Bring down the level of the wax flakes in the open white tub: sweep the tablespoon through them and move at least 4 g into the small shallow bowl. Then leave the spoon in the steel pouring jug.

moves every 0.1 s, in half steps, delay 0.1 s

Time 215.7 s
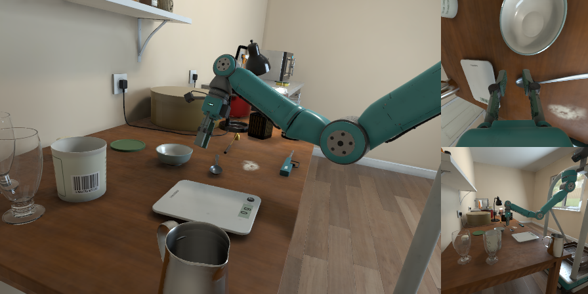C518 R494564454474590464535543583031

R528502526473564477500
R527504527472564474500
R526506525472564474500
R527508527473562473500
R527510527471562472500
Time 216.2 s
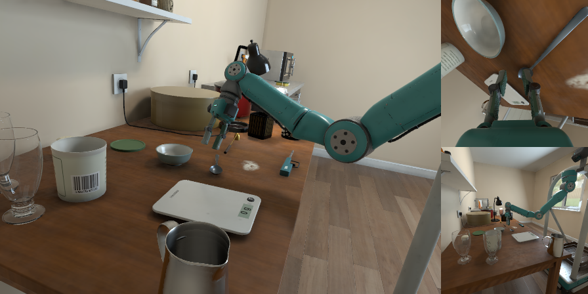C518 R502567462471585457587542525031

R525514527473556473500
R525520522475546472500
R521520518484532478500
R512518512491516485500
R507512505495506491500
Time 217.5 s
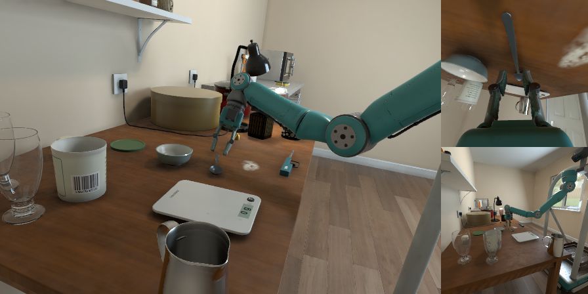C518 R508573468473583451596521483031

hold
hold
R498500504499498497500
R494504508498496495500
R491510516494492489500
R491514520488486482500
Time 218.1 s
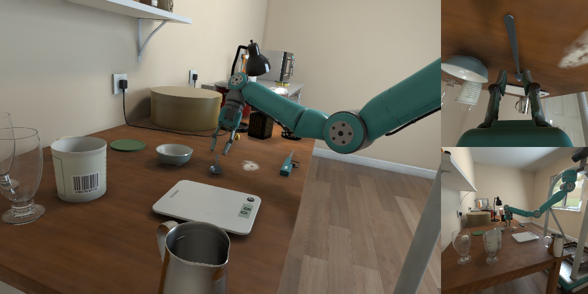C518 R507573469476583450597519484031

R497512516487484479500
R506510507487484479500
R509514500493488486500
R506518496498494495500
R503518497501498498500
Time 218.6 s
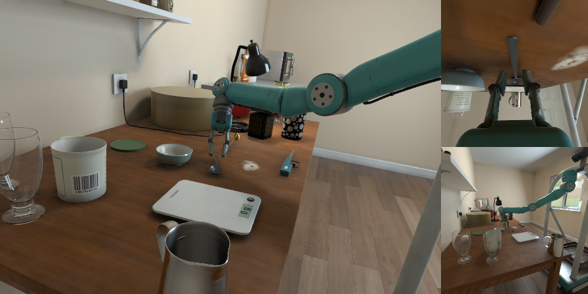C518 R506578473497579439600501496031

R503512499
hold
R501500498502500501500
R501498498
hold
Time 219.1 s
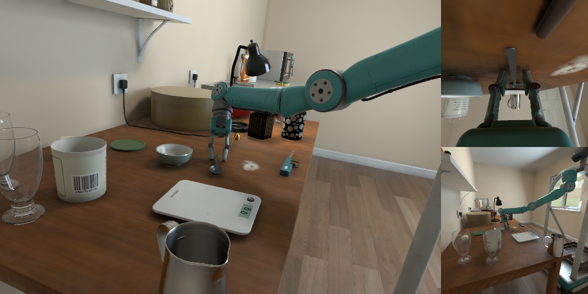C518 R507582472498579439600500497031

R503496499500500500469
hold
hold
hold
hold
hold
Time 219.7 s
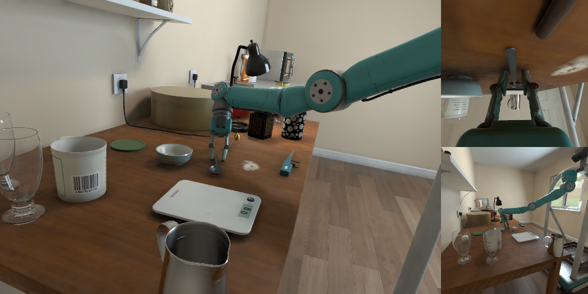C518 R507581472498579439600500497020

hold
hold
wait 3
R499492497497502503500
R497484497491504505500
R489470495487506510500
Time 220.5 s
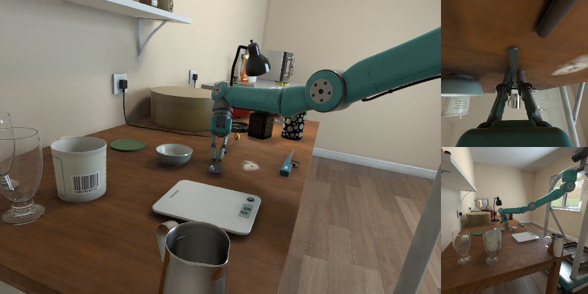C518 R506581472497578437600501496009

R479456493484508512500
R460440491485510515500
R441428489490510517500
R424428484502506514500
R412430477514504513500
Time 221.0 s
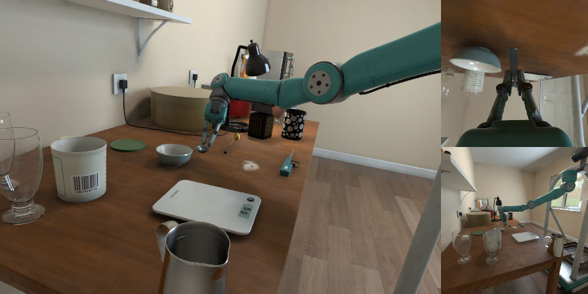C518 R495566470482570430598513488009

R407436468523502512500
R407440463527502512500
R409442458532500512500
R411444454535500511500
R412446446534502513500
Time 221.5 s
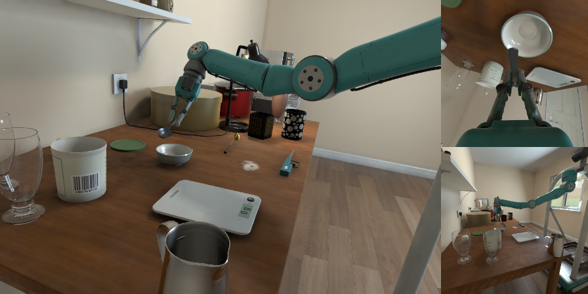C518 R469550461474583450596526493009

R416444439535502515500
R422446433535504515500
R427448428535506515500
R432452422532508516500
R437454415531508518500
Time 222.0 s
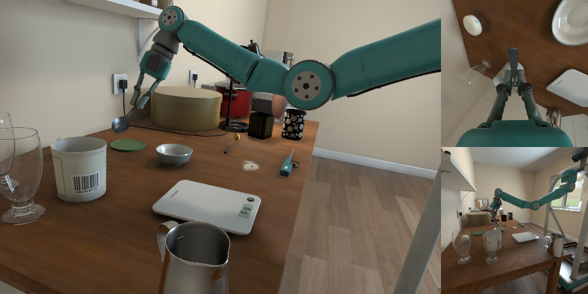C518 R446536443461590481592540500009

R448462414529510517500
R461472415526512516500
R474482425520510513500
R484492438513508510500
R490496458508506508500
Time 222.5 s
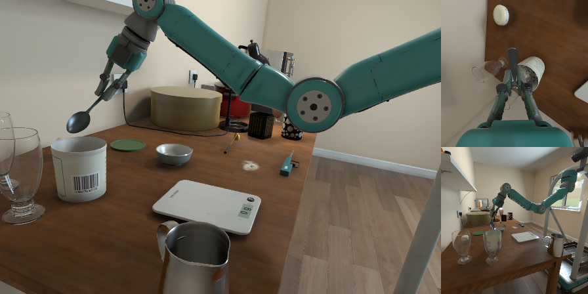C518 R434528421448585506586552503009

R496498474505504504500
R501496487503502503500
hold
R502498501
hold
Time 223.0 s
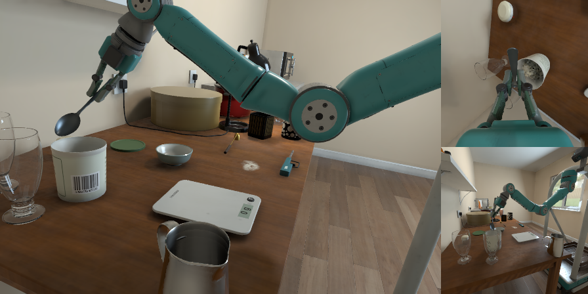C518 R433528416446583511584554502009

hold
R504498502504498502500
R503500503511492505500
R504506506522484510500
R504514506531478514500
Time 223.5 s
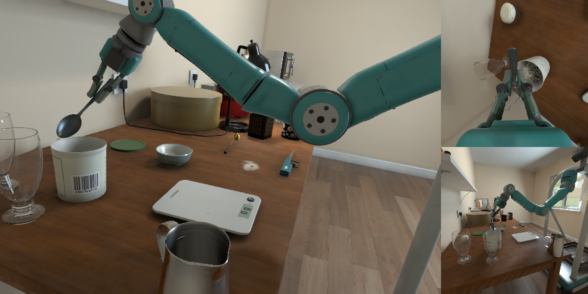C518 R433529417442580515582557513009

R503528503535474515500
R502540501535470515500
R499544497532472512500
R497542492526478509500
R495536487522482505500
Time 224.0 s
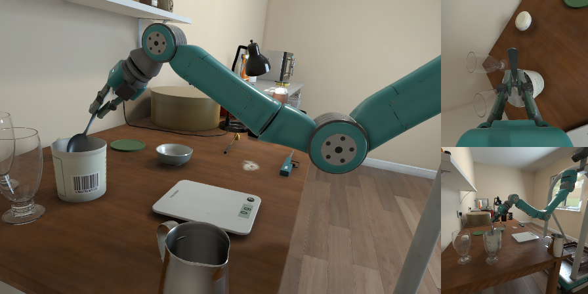C518 R432539417430568521568556547009

R496530483516486503500
R495524482513490501500
R494522484512494499500
R496522485508500497500
R496522483504504495500
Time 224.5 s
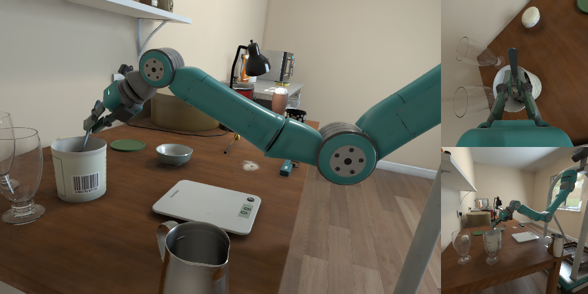C518 R430547413427565523563549561009

R496522483500510491500
R496522485496518489500
R498522490489530484500
R500520496483540479500
R502510501480544476500
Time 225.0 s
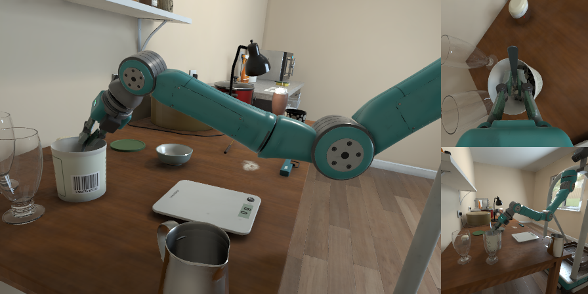C518 R429555409443575533580543541009

R505504502481542474500
R504494500483542473500
R501486498485540474500
R500478500484534476500
R503472503484530478500
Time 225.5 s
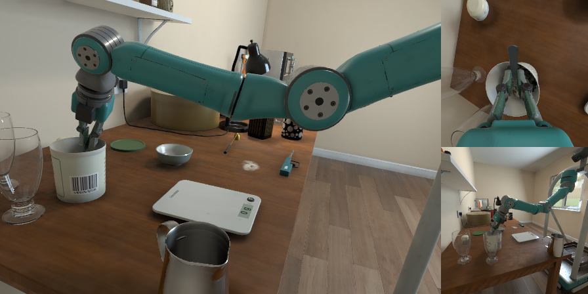C518 R429554410473589536596527504009

R510474511476524485500
R516480518468518493500
R518490523463516499500
R519492526460516502500
R519494526459516504500
